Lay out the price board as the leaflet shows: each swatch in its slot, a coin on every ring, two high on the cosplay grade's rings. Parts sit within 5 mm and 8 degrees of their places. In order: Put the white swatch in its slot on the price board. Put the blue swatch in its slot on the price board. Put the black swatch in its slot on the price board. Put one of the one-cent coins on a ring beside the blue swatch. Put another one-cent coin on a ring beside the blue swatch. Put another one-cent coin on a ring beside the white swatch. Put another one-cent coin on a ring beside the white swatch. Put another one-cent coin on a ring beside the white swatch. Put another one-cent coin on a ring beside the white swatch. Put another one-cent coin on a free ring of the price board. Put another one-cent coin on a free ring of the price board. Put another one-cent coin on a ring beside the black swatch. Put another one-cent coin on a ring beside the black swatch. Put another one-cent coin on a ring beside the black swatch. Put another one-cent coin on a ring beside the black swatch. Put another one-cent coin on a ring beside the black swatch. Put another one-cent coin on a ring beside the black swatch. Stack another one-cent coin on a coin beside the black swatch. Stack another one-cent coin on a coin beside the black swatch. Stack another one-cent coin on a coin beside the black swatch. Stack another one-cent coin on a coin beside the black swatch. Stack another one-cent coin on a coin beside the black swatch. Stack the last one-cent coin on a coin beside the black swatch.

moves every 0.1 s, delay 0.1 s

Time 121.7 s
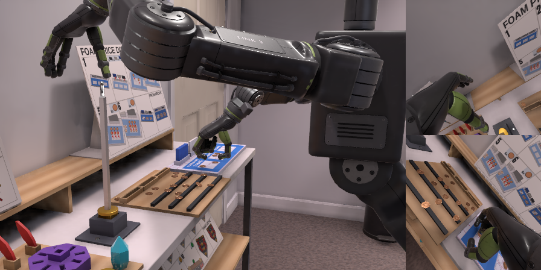C513 R506587548499600501400499501017t517524606i517569608m507544574r490540566l478540559e585541606 L437517474501600500595499469096t515512623i521394624m504394625r487393622l472396602e485501401

R496500444501516501500
R497503444501516500500e440539452
R498506448501515500500e448532449
R499511465501511500500
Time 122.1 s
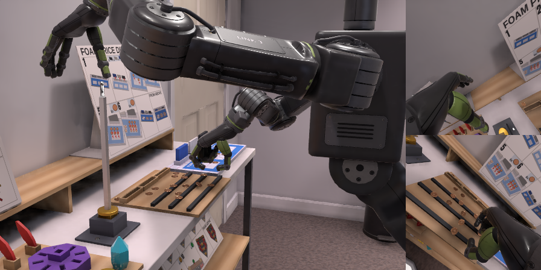C513 R504588524498600501403497525017t517524606i517569608m507544574r490540566l478540559e561559589 L437517474501600500595499469096t515512623i521394624m504394625r487393622l472396602e485501401

R500515483500507500500
R501513495
R501509499500501500500
hold
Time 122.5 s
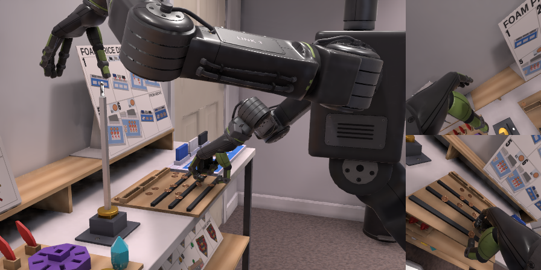C513 R504593517498600502406497533017t517524606i517569608m507544574r490540566l478540559e553567577 L437517474501600500595499469096t515512623i521394624m504394625r487393622l472396602e485501401

R501501500
hold
hold
hold
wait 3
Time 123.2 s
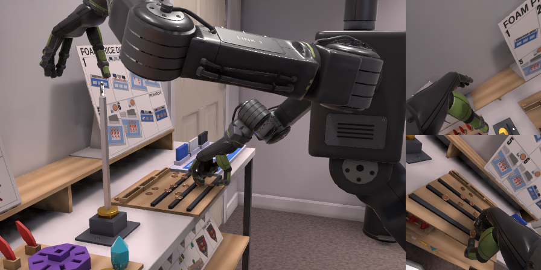C513 R504594517498600502406497534017t517524606i517569608m507544574r490540566l478540559e554567577 L437518474501600500595499469096t515512623i521394624m504394625r487393622l472396602e485501401

hold
R501499502
hold
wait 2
R500502501500500501500t500505500i500495500
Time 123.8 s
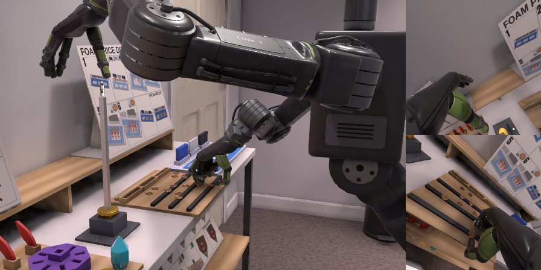C513 R504594517498600502406497534017t517524606i517569608m507544574r490540566l478540559e554567578 L437518474501600500595499469096t515512623i521394624m504394625r487393622l472396602e485501401

R500504502
Ri501495500
Rt500502500i501495500
Ri501495500
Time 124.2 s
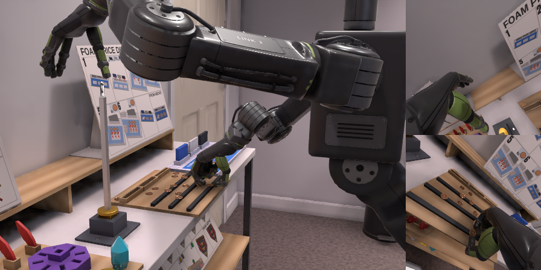C513 R504595518497600502406497534010t517529606i518564608m507544574r490540566l478540559e555567578 L437517474501600500595499469096t515512623i521394624m504394625r487393622l472396602e485501401

Rt500502500i500495500
Rt500503500i500495500
Rt500502500i500499500
Rt501501499i501498498m500500499
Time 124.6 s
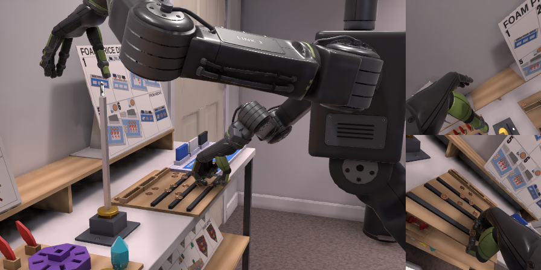C513 R504595518497600502406496534006t517530607i518560609m507544574r490540566l478540559e555567578 L437517474501600500595499469096t515512623i521394624m504394625r487393622l472396602e485501401

Rt501503498i501496497m500500497r500500497l501500497
hold
Rt500503498i500495498m500500497r500500497
Rt500503499m500500497r500500497l500500498
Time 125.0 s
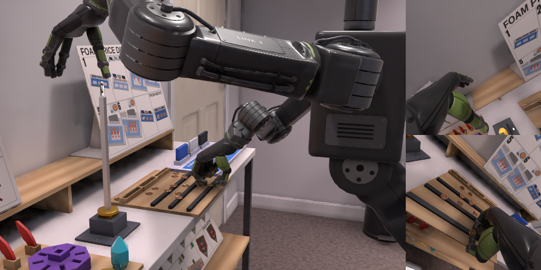C513 R504595518497600502406497534005t518531606i518560608m507544571r490540563l479540557e555567578 L437517474501600500595499469096t515512623i521394624m504394625r487393622l472396602e485501401

R501499501i501495498m500500497l500500498
R501496501m500500497r500500497l500500498
R501492501500499500500m500500497l501501498
R501485503500496500500
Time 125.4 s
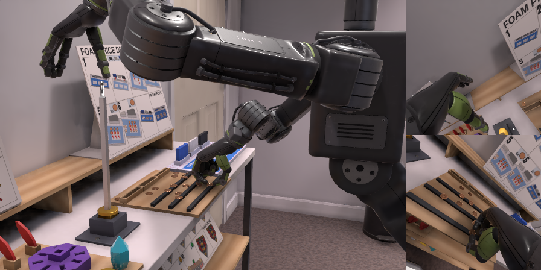C513 R504594518497600502406497533005t518532607i518560608m507544568r490540560l479540554e555567578 L437518474501600500595499469096t515512623i521394624m504394625r487393622l472396602e485501401

R502481509500494500500m500501498r500501498l500501498
R505483526500490500500
R507488543500487499500e539469548
R509494553499485499500t499503498m500500499r500502499e556460552
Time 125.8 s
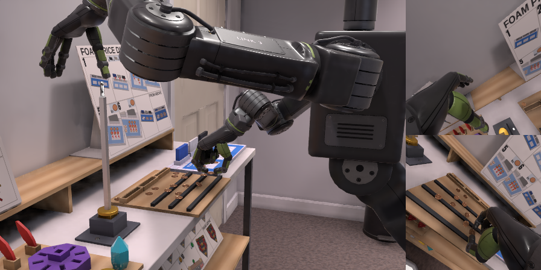C513 R505588526497600502402497522005t518532607i518560608m507545565r490540558l478541552e558562585 L437518474501600500595499469096t515512623i521394624m504394625r487393622l472396602e485501401

R510498554499485499500e562456545
R511499554500485499500
R510499553500485499500
R509500553499485500500
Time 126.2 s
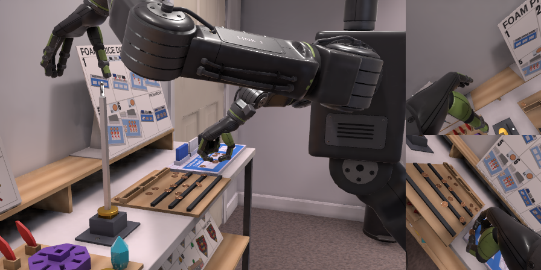C513 R508587549499600502400499499005t518532607i518560608m507545564r490542557l478541552e582544605 L437517474501600500595499469096t515512623i521394624m504394625r487393622l472396602e485501401

R509500553499485500500
R509499554500485500500
R508499553500485500500
R508502552500485500500
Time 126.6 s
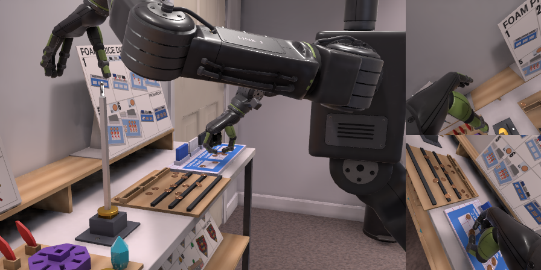C513 R512587573500600501403501477005t518532607i518560608m507545564r490542557l478541552e602526609 L437517474501600500595499469096t515512623i521394624m504394625r487393622l472396602e485501401

R508506548500485500500
R506511533500489500500
R503515515500493500500
R501513504500495499500
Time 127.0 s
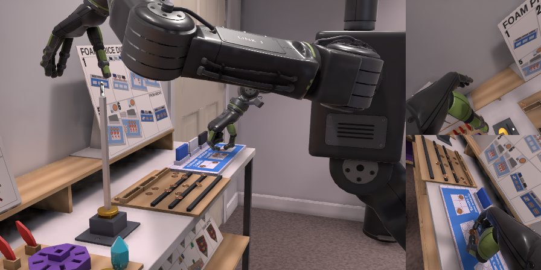C513 R514591591500600501409501460005t517532607i518560608m507545564r490542557l478541552e607521609 L437517474501600500595499469096t515512623i521394624m504394625r487393622l472396602e485501401

R501508499
R501503498
hold
R501499499
